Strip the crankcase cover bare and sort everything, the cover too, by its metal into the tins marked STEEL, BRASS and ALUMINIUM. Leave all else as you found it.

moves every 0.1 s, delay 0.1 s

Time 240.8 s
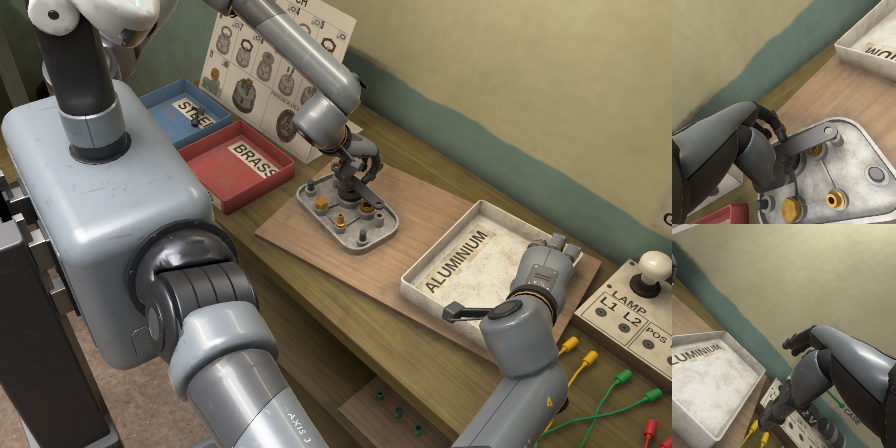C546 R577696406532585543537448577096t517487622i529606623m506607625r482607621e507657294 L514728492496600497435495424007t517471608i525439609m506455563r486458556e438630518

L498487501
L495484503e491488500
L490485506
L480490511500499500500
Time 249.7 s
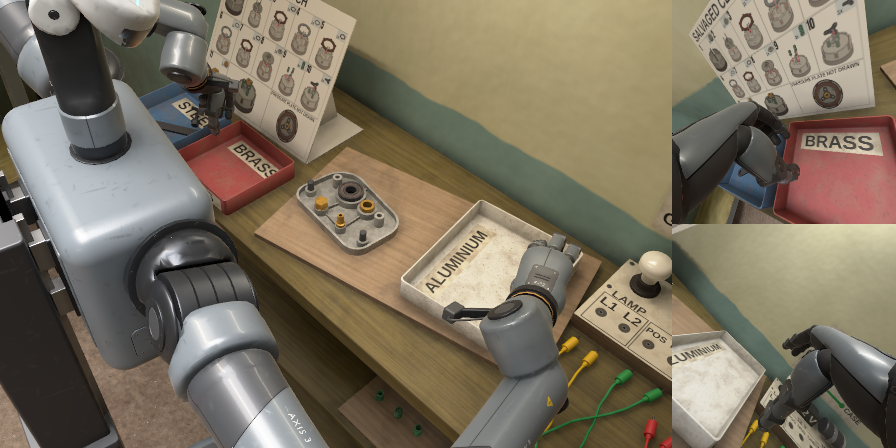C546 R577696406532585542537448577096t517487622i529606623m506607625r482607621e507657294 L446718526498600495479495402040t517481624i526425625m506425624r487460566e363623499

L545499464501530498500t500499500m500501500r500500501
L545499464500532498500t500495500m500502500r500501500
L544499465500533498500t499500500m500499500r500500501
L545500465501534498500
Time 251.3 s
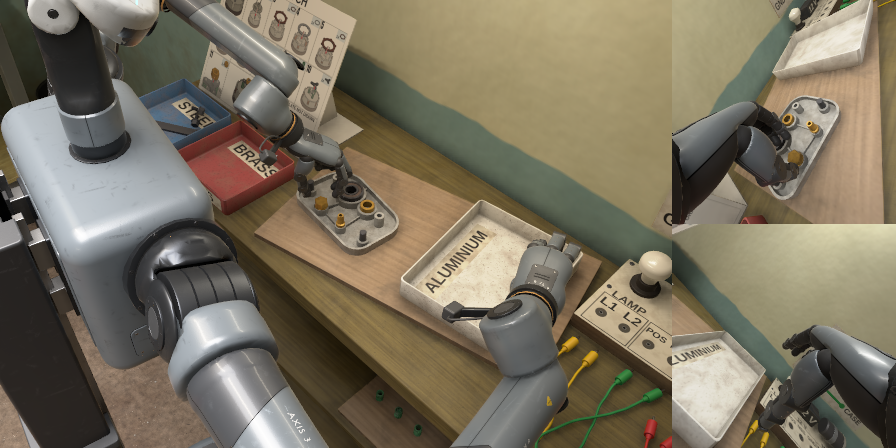C546 R577696406532585543537448577096t517487622i529606623m506607625r482607621e507657294 L497725486500600500402500482038t516480624i526427625m506426624r487460567e408632522

L499501501
L499505502
L499510502
L499512501
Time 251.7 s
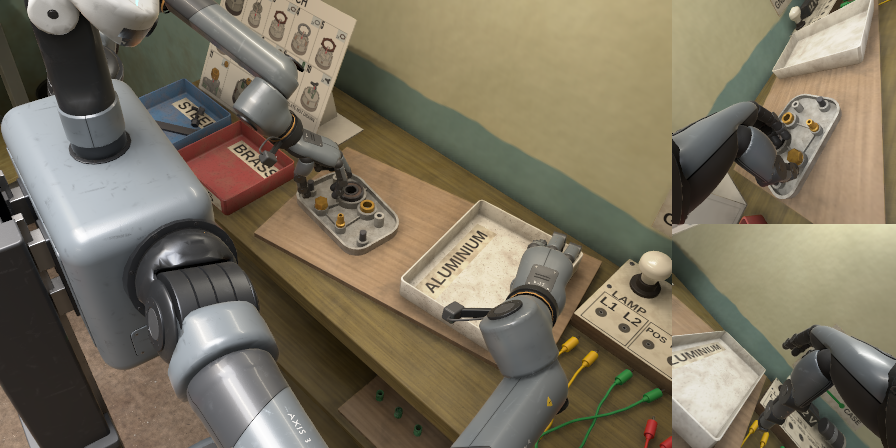C546 R577696406532585543537448577096t517487622i529606623m506607625r482607621e507657294 L496727486500600500402500482038t516480624i526427625m506426624r487460567e408633522

L500511501
L500509500
L500508500t500497500i500503500m500502500
Lt500495500i500505500m500505500
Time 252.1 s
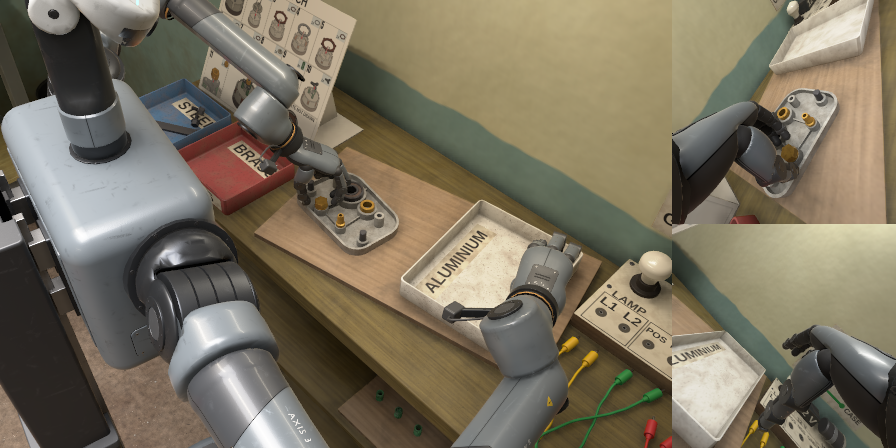C546 R577696406532585543537448577096t517487622i529606623m506607625r482607621e507657294 L496731487500600500402500482037t516480624i526427625m506426624r487460567e410635523

L500501500t500495500
Lt500495500i500505500m500505500
Lt500496500i500505500m500505500
Lt500496500i500505500m500505500
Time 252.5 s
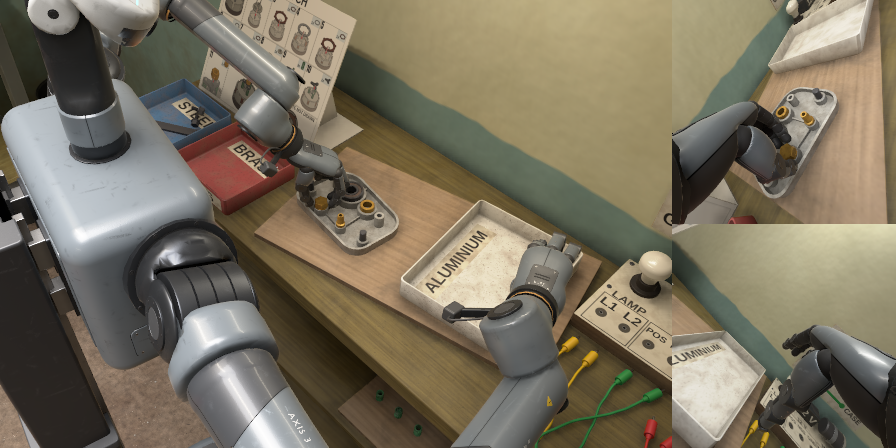C546 R577696406532585543537448577096t517487622i529606623m506607625r482607621e507657294 L497732487500600500402500482025t517474624i525433625m506432624r487460567e410636523

Lt500496500i500505500m500505500
Lt500496500i500500499m500501500
Lt500497499i500502499m500501499
Lt501491497i500505498m500504498r500500498
Lt502487496i499509498m500507497r500500497
Lt501491497i499507498m500506498r500500497
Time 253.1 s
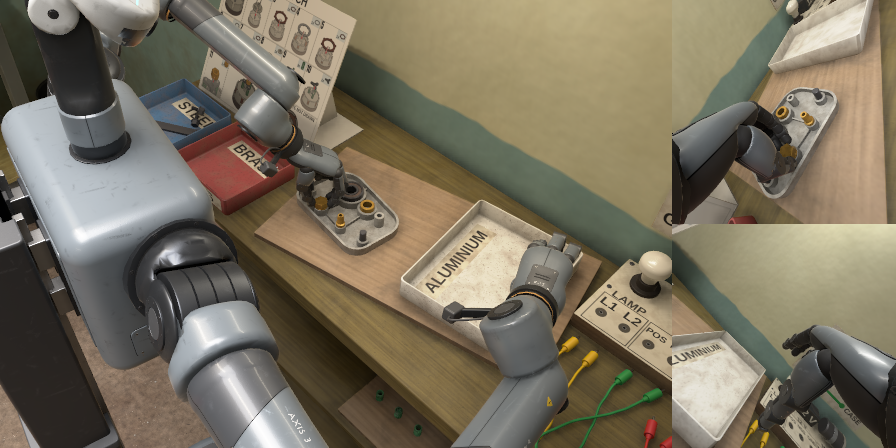C546 R577696406532585543537448577096t517487622i529606623m506607625r482607621e507657294 L497732487500600500402500482019t517470623i525435624m506435624r487460566e410636523

Lt501491498r500500497
Lm500504499r500500497
Lr500500497
hold
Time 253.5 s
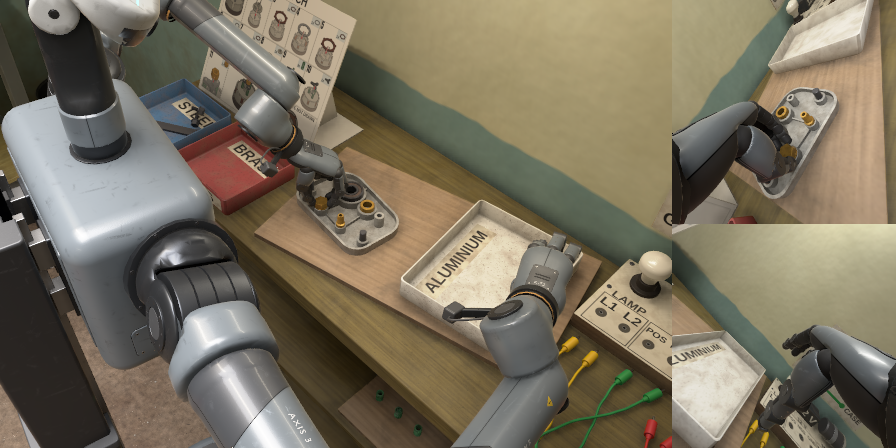C546 R577696406532585543537448577096t517487622i529606623m506607625r482607621e507657294 L497732487500600500402500482018t517471623i525436624m506436624r487460562e410636523

Lr500500497
L499500500500499500500
L499499500500494500500
L500499500500487500500r500499498
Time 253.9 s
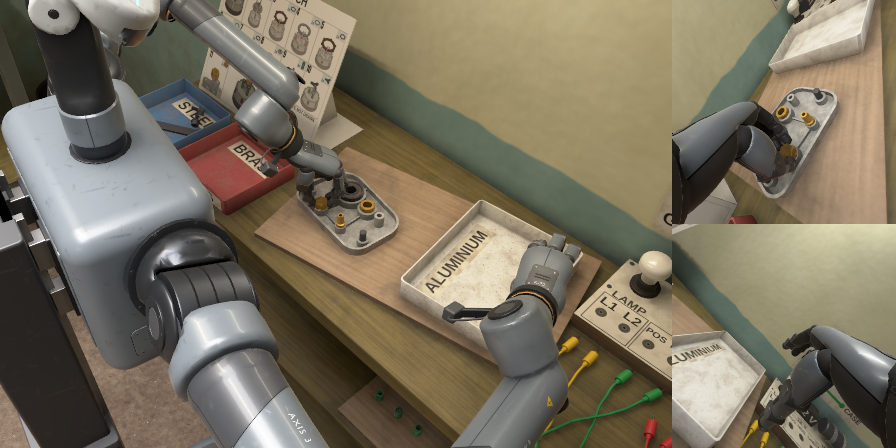C546 R577696406532585543537448577096t517487622i529606623m506607625r482607621e507657294 L497732487500600500402500480018t517470623i525435624m506436624r487460559e410636523

L500499500500479500500e513504501
L500499500500473499500
L501499501500469499500t503491498m500504498r500499499
L501499501500466500500
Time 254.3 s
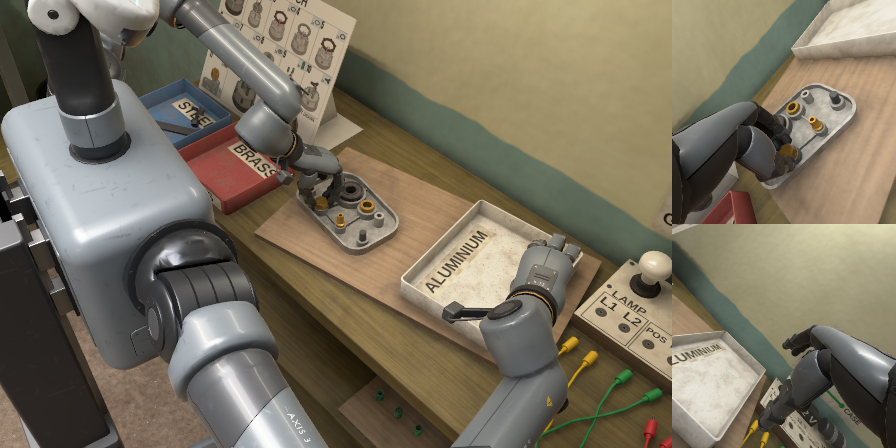C546 R577696406532585543537448577096t517487622i529606623m506607625r482607621e507657294 L496732487500600500414500448017t515470623i525436624m506436624r487459557e415638523

L501499501501462500500t503490497r500499499
L501499501501458500500t503488497i499507499m500504499
L501499501500455500500t503487496i499508498m500505498
L501499501500452500500t503486496
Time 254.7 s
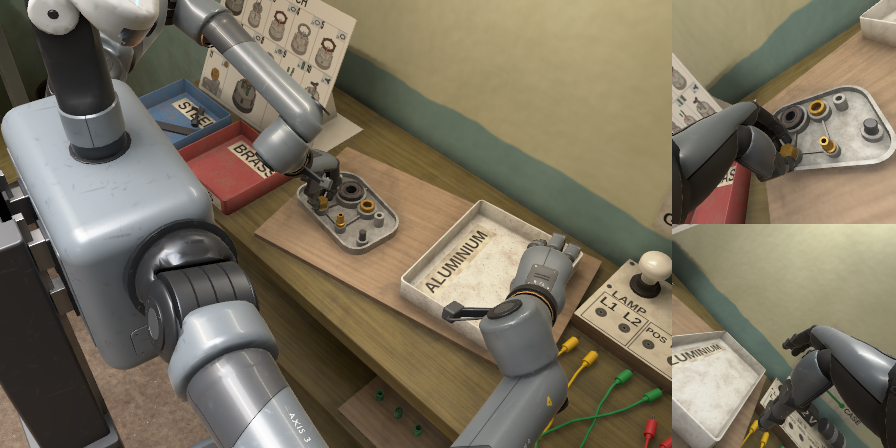C546 R577696406532585542537448577096t517487622i529606623m506607625r482607621e507657294 L497732487500600499467500406017t516470623i525436625m506437624r486458556e431649521

L501499500500449500500t503485496i499509498m500506498e535520488
L501499500500448501500e537506486
L500499501500448501500e536491485
L500499501501448501500e530484487
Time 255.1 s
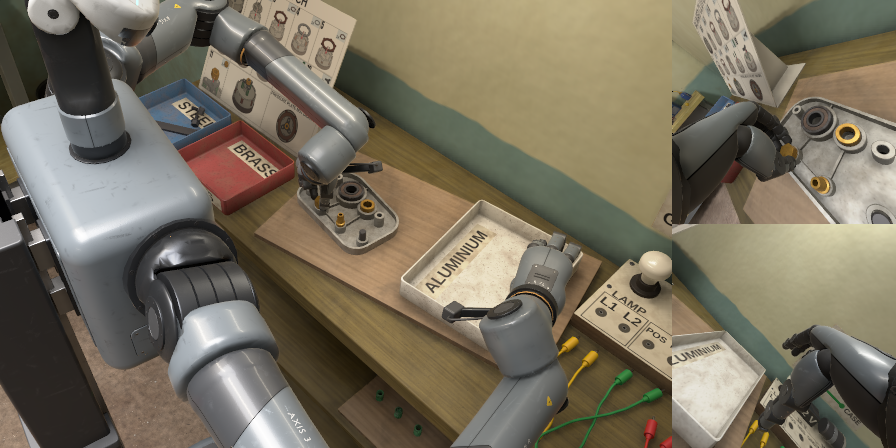C546 R577696406532585542537448577096t517487622i529606623m506607625r482607621e507656294 L497732487500600499543499410017t517470623i525436625m506438624r486458556e446652515

L500499501501448500500e518496491
L500499502500448500500
L499499502499448500500
L499499501499448499500
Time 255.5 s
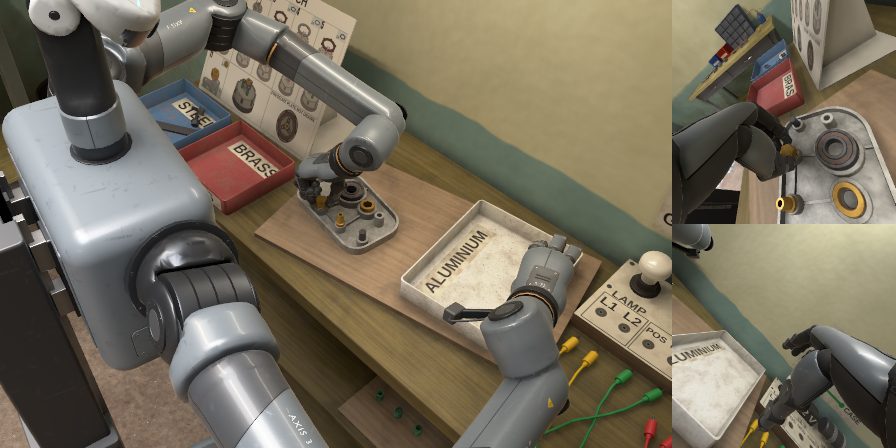C546 R578696406532585543537448577096t517487622i529606623m506607625r482607621e506657294 L497732487500600500594500467017t517470623i525436625m506438624r486458556e450655513

L499500500500448499500
L499500500500449500500
L498499500500449500500
L498500499500448499500
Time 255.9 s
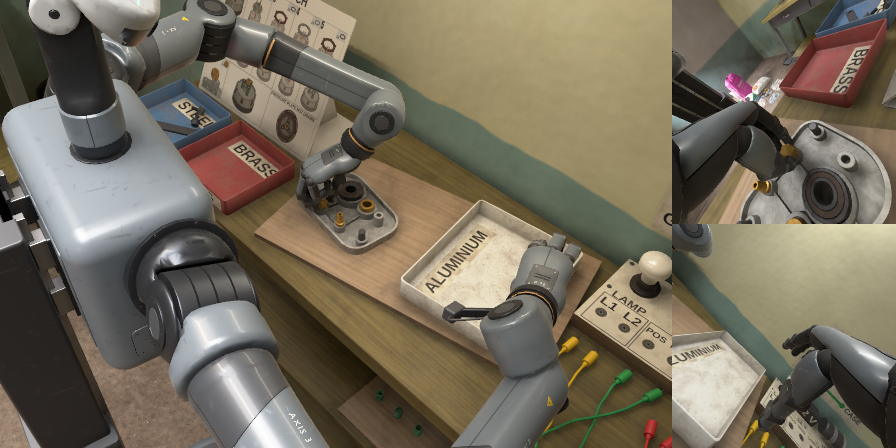C546 R578696406532585543537448577096t517487622i529606623m506607625r482607621e507657294 L497732487499600500590500544017t517470623i525436625m506438624r486458556e443661516

L498500499500448499500e465503512
L498500499499448499500
L499500499499448499500
L499500498500448499500
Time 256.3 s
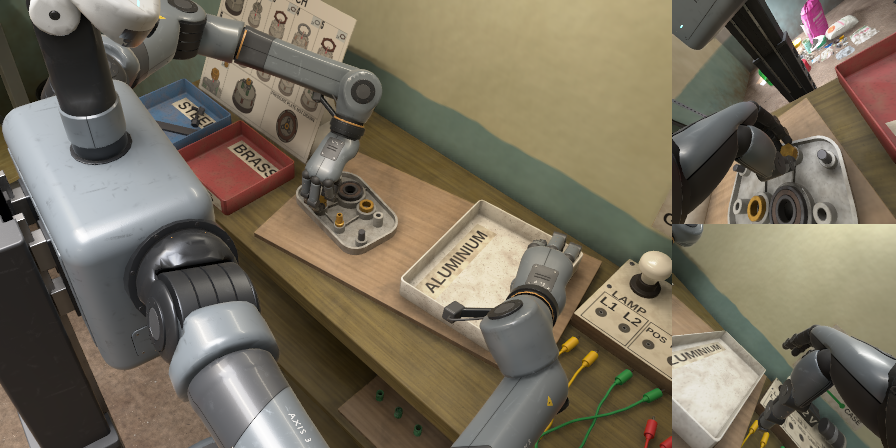C546 R577696406532585543537448577096t517487622i529606623m506607625r482607621e507657294 L496732488500600500532500595017t517470623i525436625m506438624r486458556e427662521

L499500497500448499500
L499500497500448499500
L499500498500448499500
L500500498500449499500
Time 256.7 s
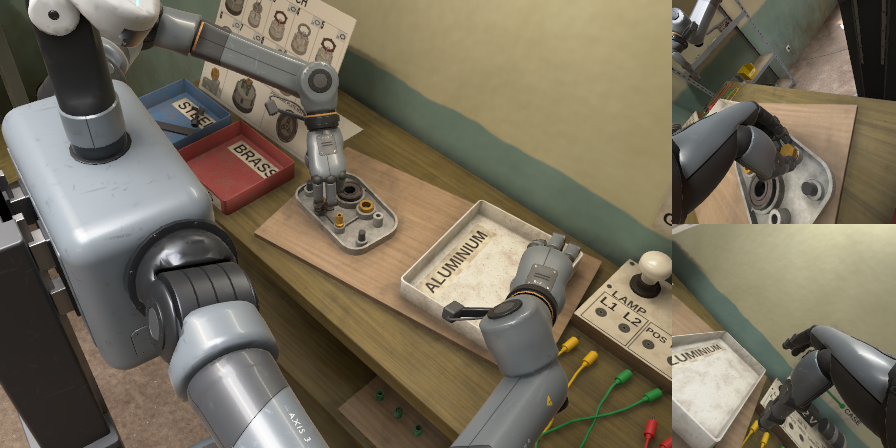C546 R577696406532585543537448577096t517487622i529606623m506607625r482607621e507657294 L496732487499600500464499593017t517470623i525436625m506438624r486458556e412660523

L500500497500455499500
L500500497500461499500
L500501498500467500500
L500500499500479500500
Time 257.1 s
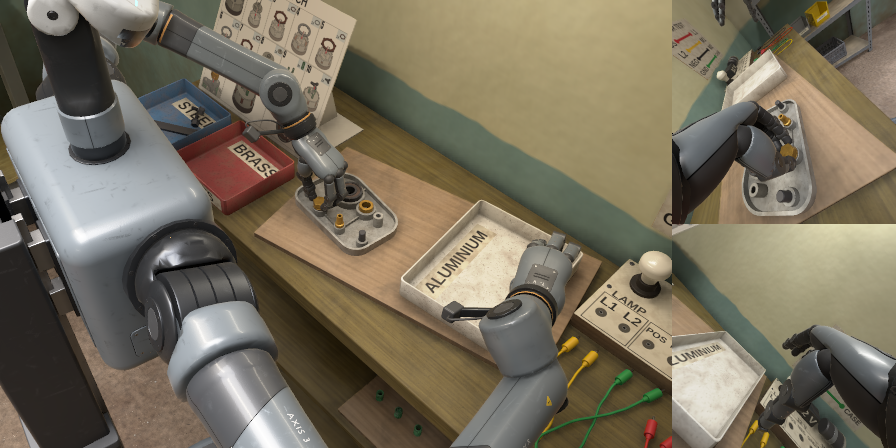C546 R577696406532585543537448577096t517487622i529606623m506607625r482607621e507657294 L496732487500600500414500552017t517470623i525436625m506438624r486458556e400652523

L500500499500489499500
L501500499500494499500
L501500499500495500500
L500500499501495500500
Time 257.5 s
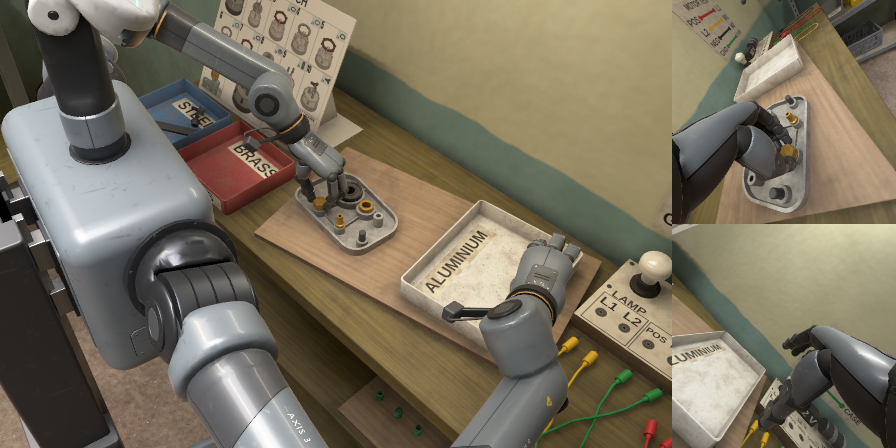C546 R577696406532585543537448577096t517487622i529606623m506607625r482607621e507657294 L496732487500600500406500535017t517470623i525436625m506438624r486458556e399648523

Re500499500 L501501495500496500500e501503500
L503501491e495525497
L502500497500496500500e483542493
L502500500501495500500e479556487
